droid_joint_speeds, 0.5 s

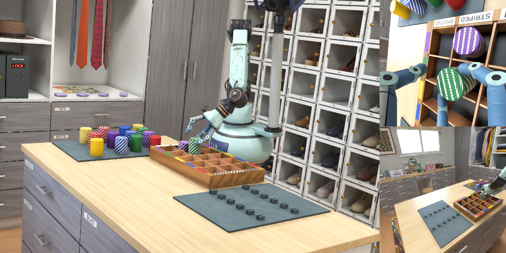R joints -49 28 118 -74 48 -43, 423 248 122, 60 -31 -73, -65 34 -68, 59, tips 0 -37 147, 32 18 146, -33 19 147. Torso joints 299. Base. Camera 1680 1921 601, -58 -79 -20, -81 57 10

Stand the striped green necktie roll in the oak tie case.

[0.00, 0.15, 0.00, -0.15, -0.03, 0.21, 0.53, 0.000, -0.018, 0.000, 0.016, 0.011, 0.000, -0.016, 0.011, 0.001, 0.000, 0.000, 0.000, 0.000]
